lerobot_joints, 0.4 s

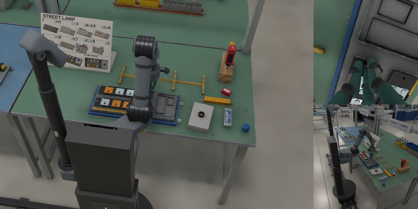R joints 39 -39 18 126 -12 43 -162, 469 -101 65, 0 -1 -100, -47 -88 1, 13. Torso joints 686. Base. Camera -784 -263 1453, 65 6 -76, 14 -99 3
{"j1.pos": 39.1, "j2.pos": -39.0, "j3.pos": 17.8, "j4.pos": 125.8, "j5.pos": -11.7, "j6.pos": 42.6, "j7.pos": -162.5, "grip.pos": 10, "t1.pos": 686.5, "forward.pos": 0.0, "left.pos": 0.0, "turn_left.pos": 0.0}

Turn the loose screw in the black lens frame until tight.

{"j1.pos": 39.0, "j2.pos": -39.0, "j3.pos": 17.7, "j4.pos": 125.8, "j5.pos": -11.7, "j6.pos": 42.6, "j7.pos": -162.5, "grip.pos": 0, "t1.pos": 686.5, "forward.pos": 0.0, "left.pos": 0.0, "turn_left.pos": 0.0}
